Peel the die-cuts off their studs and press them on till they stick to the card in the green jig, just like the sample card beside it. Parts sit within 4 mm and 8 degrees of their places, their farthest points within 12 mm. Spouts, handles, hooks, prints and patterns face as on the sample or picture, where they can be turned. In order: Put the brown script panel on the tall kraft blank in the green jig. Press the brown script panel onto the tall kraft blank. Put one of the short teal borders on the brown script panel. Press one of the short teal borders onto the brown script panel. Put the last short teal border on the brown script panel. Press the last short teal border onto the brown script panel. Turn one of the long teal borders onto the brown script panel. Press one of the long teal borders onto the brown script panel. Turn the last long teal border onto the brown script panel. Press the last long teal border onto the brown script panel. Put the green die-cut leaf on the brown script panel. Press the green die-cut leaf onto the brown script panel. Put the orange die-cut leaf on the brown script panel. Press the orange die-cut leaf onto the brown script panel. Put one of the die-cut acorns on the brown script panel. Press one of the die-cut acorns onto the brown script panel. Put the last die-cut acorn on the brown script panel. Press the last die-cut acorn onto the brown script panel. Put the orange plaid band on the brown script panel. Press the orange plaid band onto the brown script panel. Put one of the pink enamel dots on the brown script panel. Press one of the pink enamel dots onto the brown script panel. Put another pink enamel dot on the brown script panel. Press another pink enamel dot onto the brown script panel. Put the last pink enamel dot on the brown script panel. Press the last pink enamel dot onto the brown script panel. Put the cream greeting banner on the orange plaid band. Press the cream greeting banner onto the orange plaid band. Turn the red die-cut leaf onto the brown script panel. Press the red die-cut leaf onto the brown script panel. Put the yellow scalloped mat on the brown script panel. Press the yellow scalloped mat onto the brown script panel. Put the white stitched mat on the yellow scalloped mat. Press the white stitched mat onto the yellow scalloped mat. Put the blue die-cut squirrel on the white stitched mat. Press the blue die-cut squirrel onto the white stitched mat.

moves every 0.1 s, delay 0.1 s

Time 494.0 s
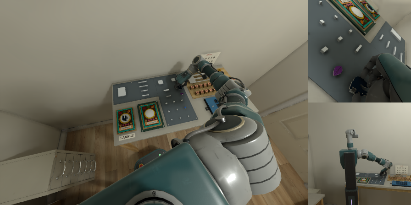C561 R548662369497600499407497463021t516521607i517570608m506544568r490541561l479540555e580592306 E472560

hold
hold
R489497489501501500500
R478495479501502500500e519496485
R468494467500503500500
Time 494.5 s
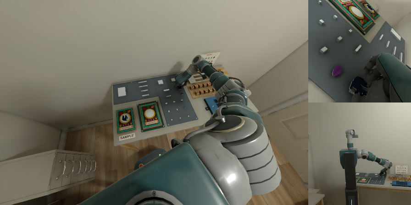C561 R547662368497600499407497463021t516521607i517570608m506544568r490541561l479540555e581592305 E472560

R462496462500504500500
R457498459500504500500
R457499458500504501500
R457499459500504501500
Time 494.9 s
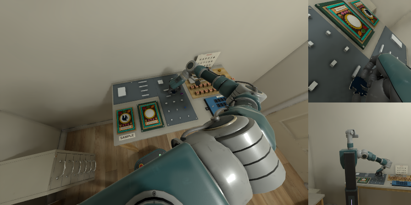C561 R532661355498600499405498467021t516521607i517570608m506544568r490541561l479540555e590590297 E472560

R457500459500504501500
R457500459500504500500
R458500459500504500500
R457499459500504500500e498506498
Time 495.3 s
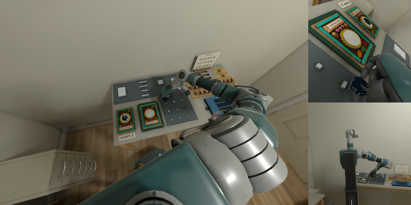C561 R515661339497600499404497473021t516521607i517570608m506544568r490541561l479540555e593590293 E472560

R458500459500503501500
R460500462500503501500
R464502465500503500500
R471505473500503500500
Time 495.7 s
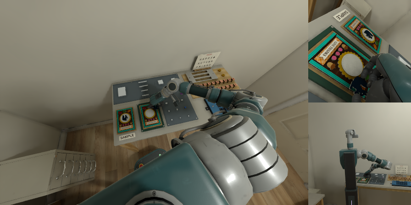C561 R498661323497600499403497477021t516521607i517570608m506544568r490541561l479540555e591594293 E472560

R480508480
R490509489500501500500
R496508495
hold
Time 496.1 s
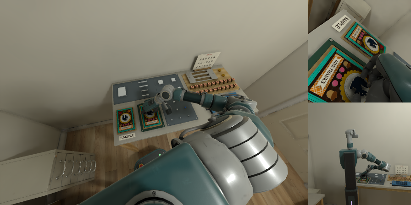C561 R490663316497600499402497480021t516521607i517570608m506544568r490541561l479540555e587600292 E472560

hold
hold
Ri501498500r500501499
Rt500501500i500499500r500500499
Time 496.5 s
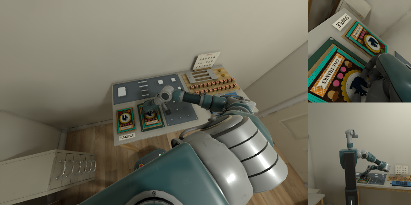C561 R490665315497600499402497480021t516521607i517570608m506544568r490541561l479540555e586601292 E472560

R500499499t500499500i500501500r500499500
Rt500498500r500500501
R500496499t500497500i500502500
R501495499t499495501i499507500m500500503r500500502l500500502
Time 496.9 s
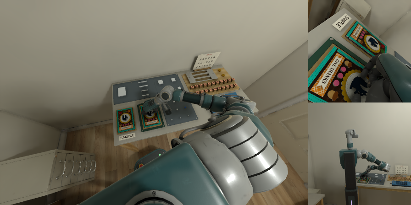C561 R490664316497600499402497480022t516520607i517570608m506544568r491541561l479540555e587600292 E472560

R509494501501500497500t500497500m500500505l500500503
R517497502501500494500m500500505r500500502
R519499502501500493500t500500499r499500502
R515501501501500494500m500500502l500500502
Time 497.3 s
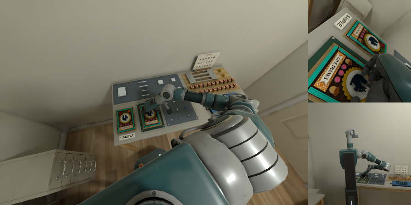C561 R493663316501600500402501480029t516516607i516577608m506544572r491541563l479540557e589598292 E472560

R508505500r500500502
R503509499r500500502
R500508498l500499501
hold
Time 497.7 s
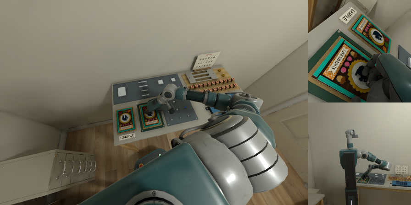C561 R497664317506600501402506480029t516516607i516577607m506544574r490541565l478540559e590596292 E472560

R501505498
hold
Ri499502503
R501501498i499503503l501500500
R501496498
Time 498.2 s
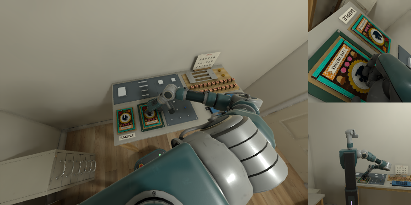C561 R497664317505600501402505480028t516516607i516576606m506544574r490541566l478539560e590596292 E472560

R503485500500501499500i499503503
R506471504500503500500
R512460512500506501500i500499500
R520457519500509502500i500498499
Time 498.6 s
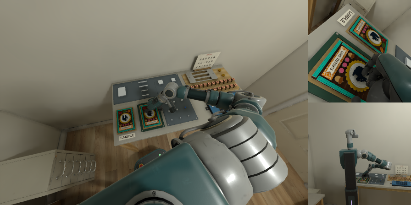C561 R498661317506600500402506481030t516516607i516579609m506544574r490541566l479539560e592593293 E472560

R525460523500512503500
R525465523500512504500i500499499
R520472519500510503500i500500499
R515479514500507502500
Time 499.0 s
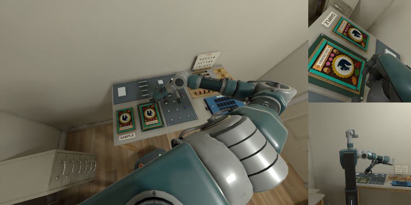C561 R506645325503600500400503495029t516516607i516577608m506544574r490541566l479539560e600576292 E472560

R509488508500504501500
R504495503
hold
R499499499
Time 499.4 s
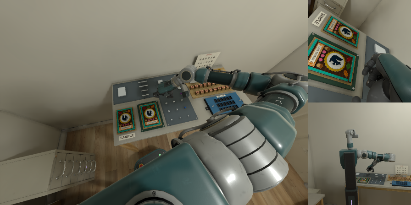C561 R512637330500600500400500503029t516516607i516577607m506544574r490541566l479539560e603568292 E472560

hold
hold
hold
hold
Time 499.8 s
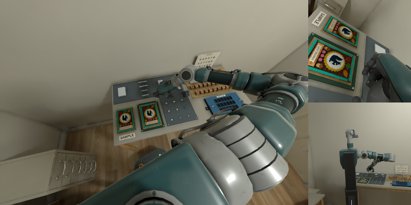C561 R512637330500600500400500503029t516516607i516577607m506544574r490541566l479539560e603568292 E472560

hold
hold
hold
hold
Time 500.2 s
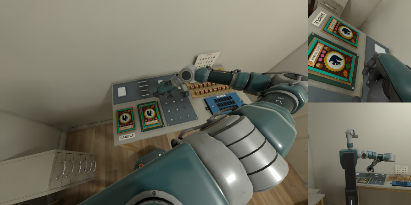C561 R512637330500600500400500503029t516516607i516577607m506544574r490541566l479539560e603568292 E472560

done
